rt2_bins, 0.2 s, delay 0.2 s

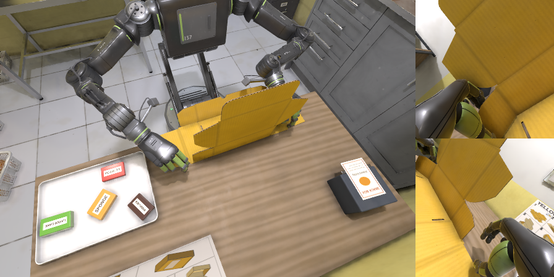R 611 -252 865, 31 22 -92, 75 53 38, 42, tips 15 18 124, 24 75 125, 6 75 125, -10 40 67, -22 39 60. L 604 150 871, 61 1 -79, -79 -2 -61, 40, tips 12 10 123, 18 -34 106, 4 -55 125, -10 -40 66, -21 -39 60. Base. Camera 840 -239 1447, -43 17 -89, 35 94 1

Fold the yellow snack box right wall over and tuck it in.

0 114 142 128 126 131 127 144 128 128 128 128 128 128 128 128 128 128 128 128 128 128 128 128 128 128 128 128 128 148 128 128 128 128 128 128 128 128 128 128 128 128 128 128 128 128 128 128
